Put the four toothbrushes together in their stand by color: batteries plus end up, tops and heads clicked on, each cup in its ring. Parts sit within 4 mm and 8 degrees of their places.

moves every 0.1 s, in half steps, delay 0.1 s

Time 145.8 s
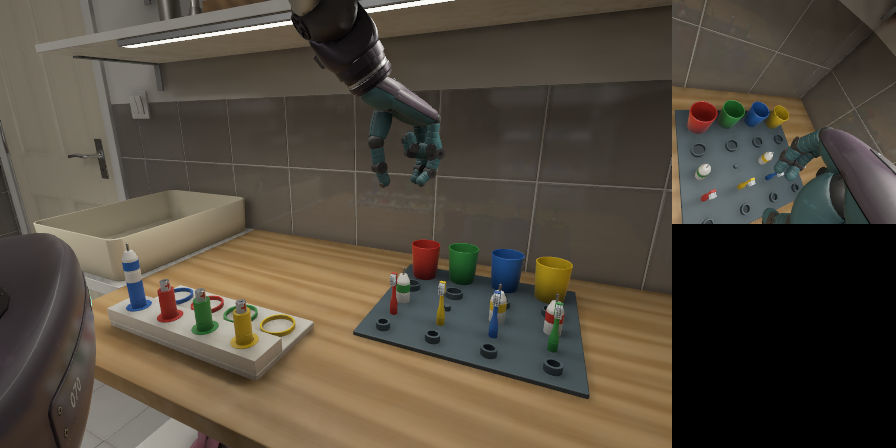C517 R527525384499600499595501530037t515521624i524573625m506573626r490540566l479539560e481424303

R636532483
R634538482
R633546482
R629554484
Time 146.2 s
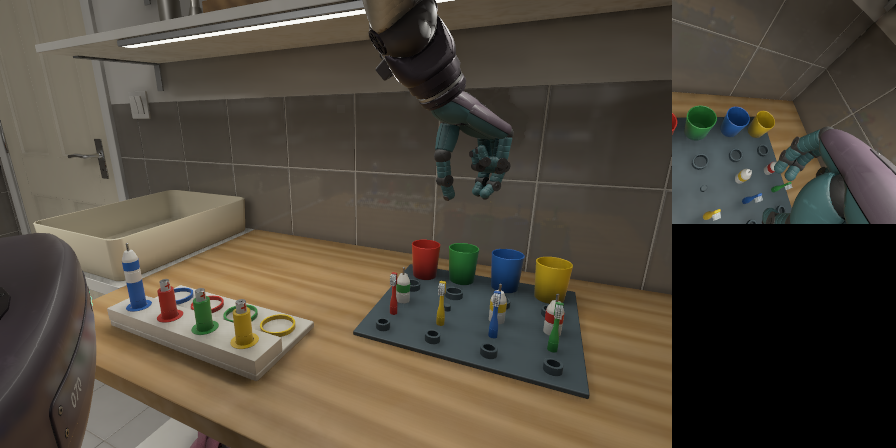C517 R546530382499600499595501530037t515521624i524573625m506573626r490540566l479539560e492432303

R625564483
R617574486
R607586486
R588596488
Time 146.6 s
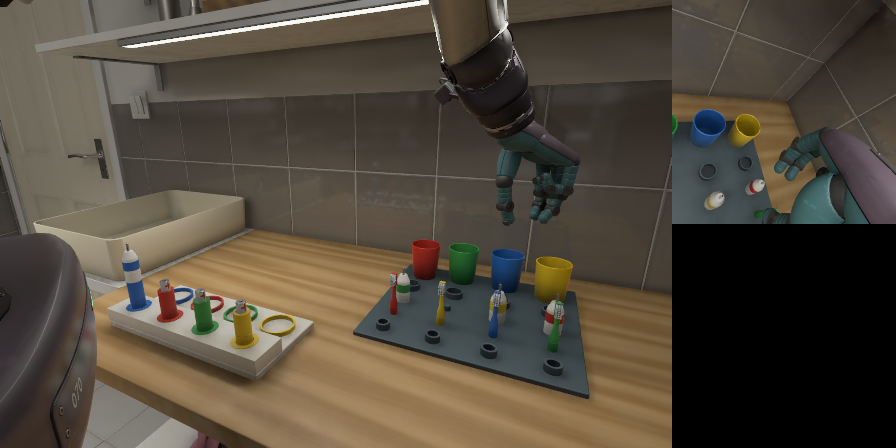C517 R568543380499600499595501530037t515521624i524573625m506573626r490540566l479539560e504445304

R565600491
R539590495
R519572495
R506546496
